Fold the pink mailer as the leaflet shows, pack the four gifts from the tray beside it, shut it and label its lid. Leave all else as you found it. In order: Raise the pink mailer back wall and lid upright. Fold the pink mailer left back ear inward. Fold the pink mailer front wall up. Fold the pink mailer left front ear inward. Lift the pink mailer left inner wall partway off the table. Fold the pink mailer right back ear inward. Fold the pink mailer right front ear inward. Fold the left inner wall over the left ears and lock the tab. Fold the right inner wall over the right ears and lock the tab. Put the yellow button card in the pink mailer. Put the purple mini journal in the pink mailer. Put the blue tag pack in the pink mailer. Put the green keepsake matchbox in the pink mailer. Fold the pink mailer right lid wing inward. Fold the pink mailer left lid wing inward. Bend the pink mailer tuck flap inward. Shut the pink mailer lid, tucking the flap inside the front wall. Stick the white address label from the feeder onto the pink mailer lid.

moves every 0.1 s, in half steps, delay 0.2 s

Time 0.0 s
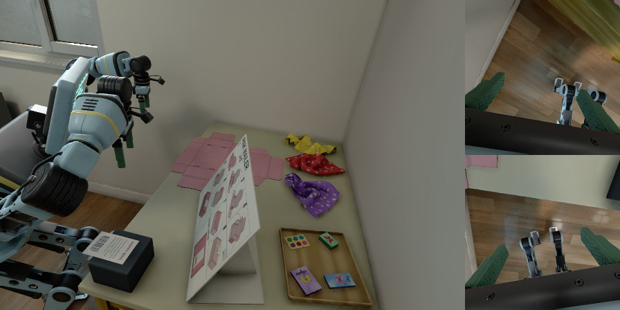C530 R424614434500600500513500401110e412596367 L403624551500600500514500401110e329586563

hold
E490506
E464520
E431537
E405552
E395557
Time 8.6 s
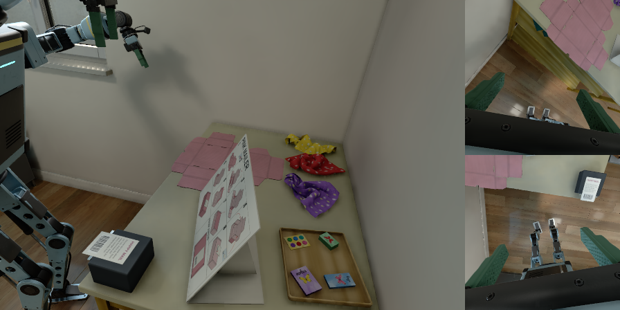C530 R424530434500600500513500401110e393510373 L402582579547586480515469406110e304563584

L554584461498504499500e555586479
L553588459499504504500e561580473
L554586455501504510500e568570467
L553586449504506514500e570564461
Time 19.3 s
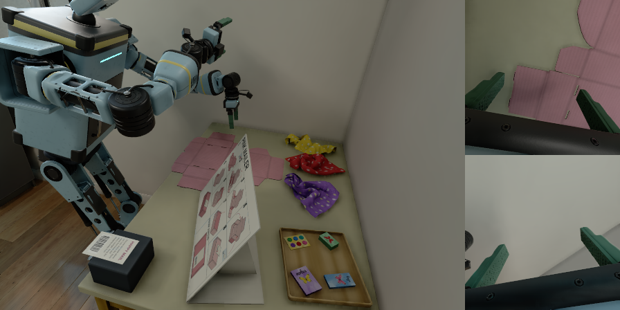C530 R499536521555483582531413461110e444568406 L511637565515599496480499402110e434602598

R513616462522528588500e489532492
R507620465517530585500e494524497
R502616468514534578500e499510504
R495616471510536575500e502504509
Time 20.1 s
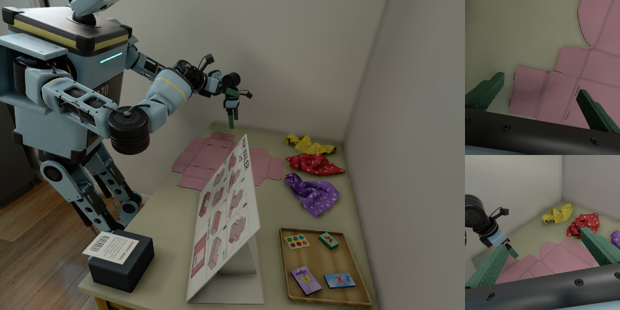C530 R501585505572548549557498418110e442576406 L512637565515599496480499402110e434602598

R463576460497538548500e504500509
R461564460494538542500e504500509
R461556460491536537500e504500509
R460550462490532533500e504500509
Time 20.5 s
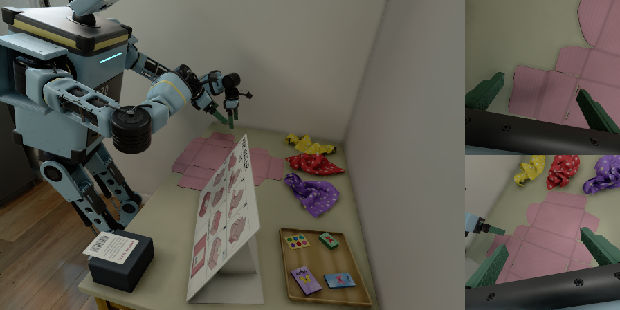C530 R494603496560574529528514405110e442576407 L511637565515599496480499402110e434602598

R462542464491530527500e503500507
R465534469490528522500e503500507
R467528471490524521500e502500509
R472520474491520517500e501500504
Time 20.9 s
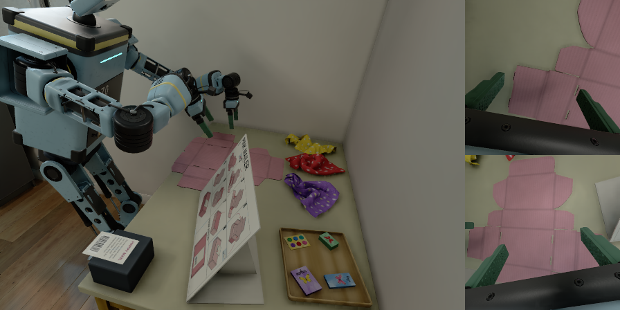C530 R485613488547588510501511401110e443577409 L512637565515599496480499402110e434602598

R476516475492518513500
R479514480492514511500
R484510487494510509500
R491506492495508505500
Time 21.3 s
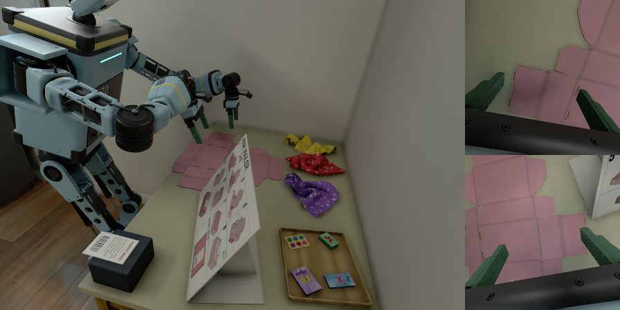C530 R479617482537593497485503401110e443577410 L512637565515599496480499402110e434602598

R495502495
hold
hold
hold
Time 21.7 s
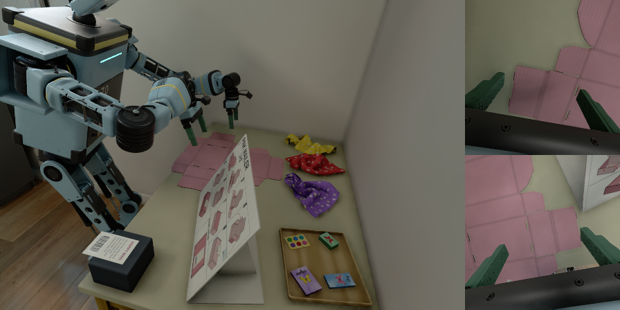C530 R477619481534594493480500402110e443577410 L512637565515599496480499402110e434602598

R516524491500500492478 L505512497500500500478
R530548479497500483460 L509524496500500502460
R534560472495500481460e485520481 L509530494502500502460
R534558472495500481460e485518481 L510526492502500502460
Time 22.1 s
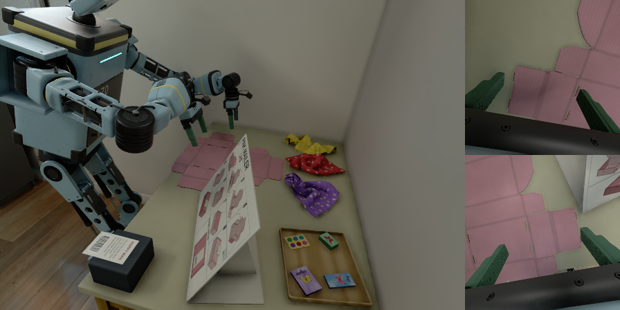C530 R479622479538592492480500402099e442580408 L512638564515599496480499402103e434602597

R533558476497502481467e485522485 L509526494502500502462
R533560476497502481460 L509528496500500502460
R535556476496500479500 L509528494500502500470
R533558474496500479466 L509530494502500500461
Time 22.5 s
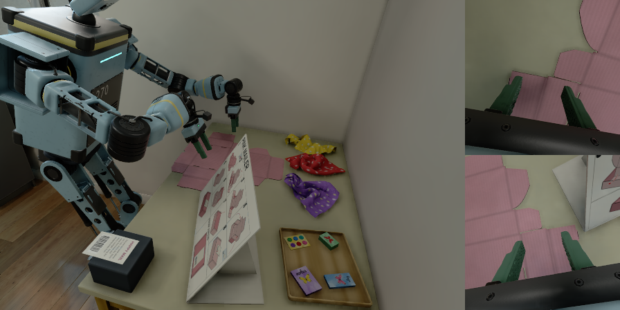C530 R487635473550586489479500402041e439584405 L514644563513599497480500402046e436603593

R533556476497500481500 L509530494502500502500
R531554477497500481500 L509528494
R521550484498500487500e492520500 L509532496
R512544492e497514506 L507536497
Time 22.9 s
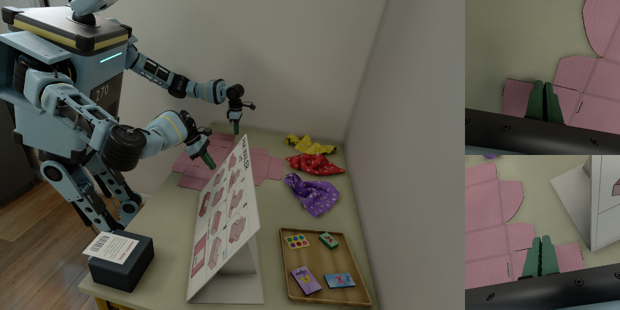C530 R494647468562577487479500402000e435591404 L517651562512599497479500402000e437603590

R509536498e499512508 L504536499
R504532501 L502532500
R500528500 L498530500
R498522500 L498522500
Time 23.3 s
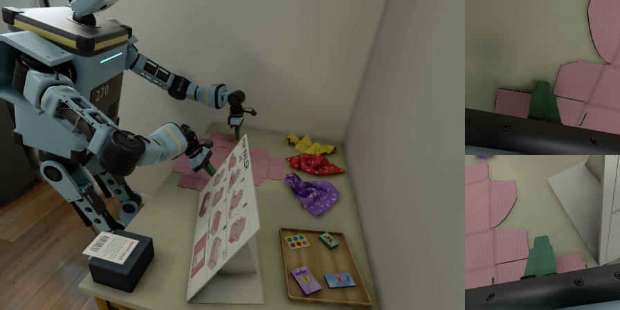C530 R497657466565575487479500402000e434594405 L518658561512599497479500402000e437604587

R498514502 L498522500
hold
R504502501
hold
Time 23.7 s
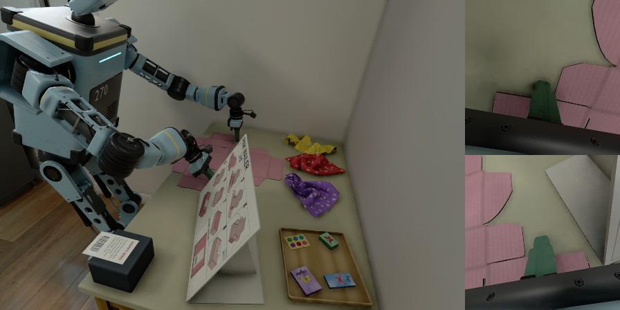C530 R496660466565575487479501402000e434596406 L518659561513599498479500402000e437604586

R502500500 L496520501
R492498500 L489516502
R481500503 L479508502
R471500503500500502500 L465504502
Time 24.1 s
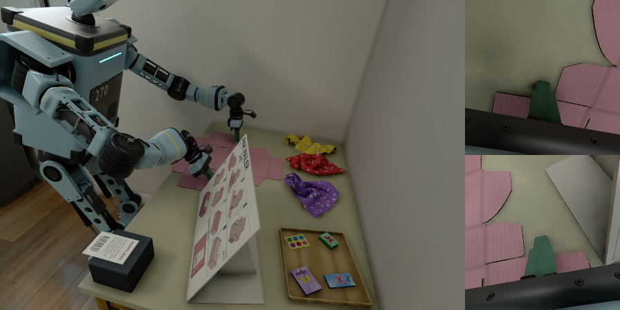C530 R496661466565575487479501402000e433596406 L518659561513599498479500402000e437605587

R463500501501500506500 L453500499
R454502497502502513500e494496487 L447500492500502502500
R451502491503502517500e493492482 L448498486
R454502485505502519500e490490476 L454498475500502502500
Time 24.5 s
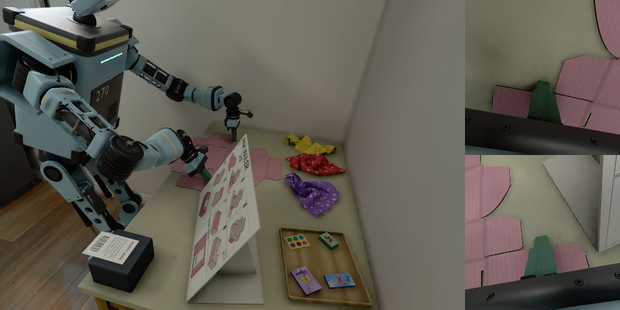C530 R490661467563576487479500402000e432597403 L511659561513599497479500402000e431609593

R459502478506502521500 L460500466
R462502473506500523500 L463500460
R463502467505500525500 L465500459500502500500
R466502465505502525500 L465502459
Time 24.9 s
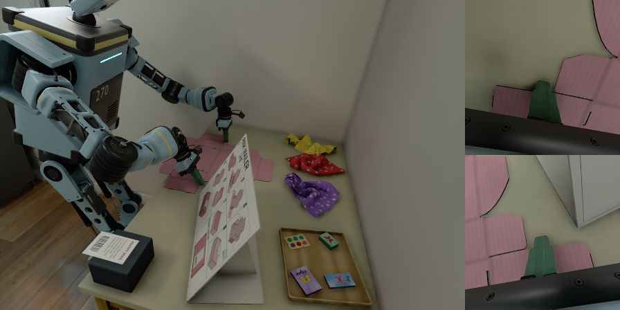C530 R480661463551585489478501403000e429594397 L501659555512599497478500402000e426613595

R468504464505502525500 L467502461
R468504466506500523500 L475500473
R471502468504500521500 L484500487
R477502479503500515500 L493500497
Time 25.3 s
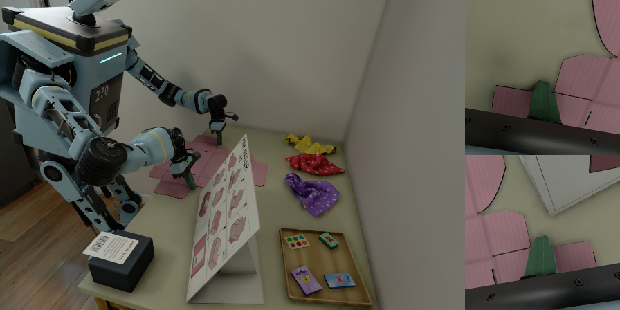C530 R472662455534594492477501403000e425591389 L494659547512599497477500403000e423616593

R486502489500500508500
R493502497
hold
hold
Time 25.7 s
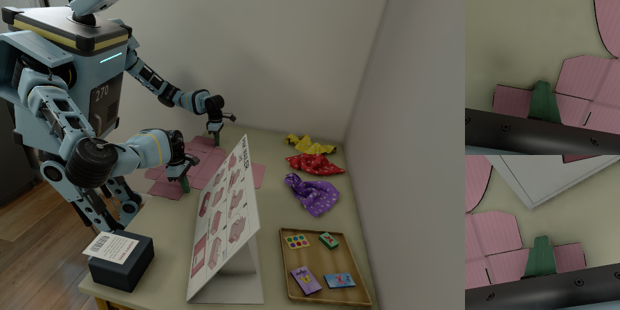C530 R468662451525597494477500403000e423590387 L492659546512599497477500403000e423617593

R496478522500496492519e509492506 L524474515488498488500
R493458548499490484539e519492516 L546450527473496479500
R487466583498484477500e529510540 L546454517458494486500
R479490610498480477540e536532568 L536472494443494498500
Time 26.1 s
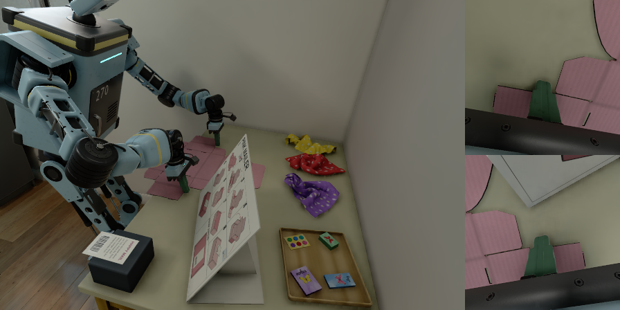C530 R467658454529595495479501402004e425589388 L496655547518598491478495403000e422616597

R479498622500480478533e537538584 L534476484436492504500
R479498622500480478538e534536592 L532478484436492506500
R477500622500478478500e529532597 L530478481438494505500
R477500622500478478530e524530602 L530480481438492505500
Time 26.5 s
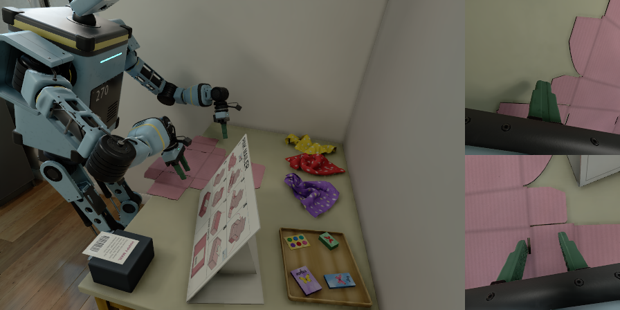C530 R464655478545589499494502400062e433596405 L504648547520586453482455412000e420617598

R477498622500478478500e517526605 L530478481436492504500
R478502618500480480516e509522603 L530480483436492506500
R482512594499484484500e500520586 L530478483436492506500
R488522563500488488500e495518558 L528480483442494505500
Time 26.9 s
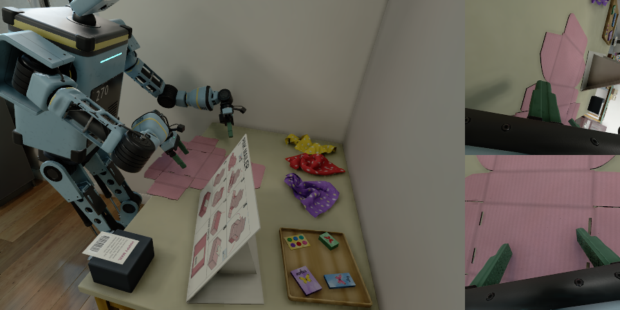C530 R459655505559580508511502401106e437602428 L510643543519555419489419442000e422618591

R494530531 L517490487465496504500
R498530510500498498500 L505494493488498500500
R500518500494500499500
R500514500488500500500 L500502502
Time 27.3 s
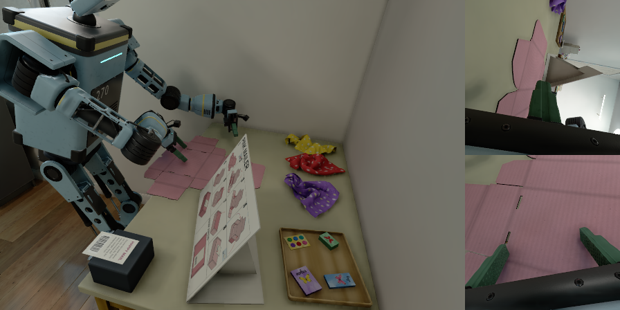C530 R457660516565576511517500402108e436605436 L515640540520526406493404472000e426617586

R500514500482502499500
R502514500478504498500
R502514498480506498500
R504514499482508499500 L501500496
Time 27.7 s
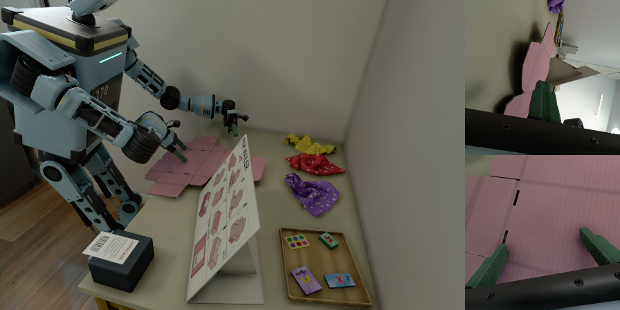C530 R457660517567574504516490402108e436605442 L515640540521526406493404472000e426617586

L500504469496502501500
L497508440491502504500
L497510426489502504500
L496510424489504504500
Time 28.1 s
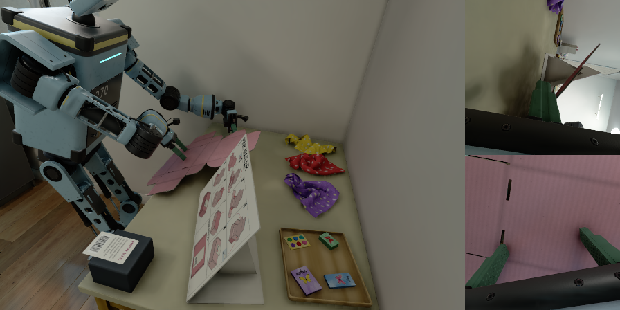C530 R456660517569572494512480403108e435605447 L514640536519524405493404474000e426618582

L496508426489504504500
L496508432491502502500
R507516497505498505500e502496488 L498506459
R505516497511496506500e503496474 L501502486498500502500
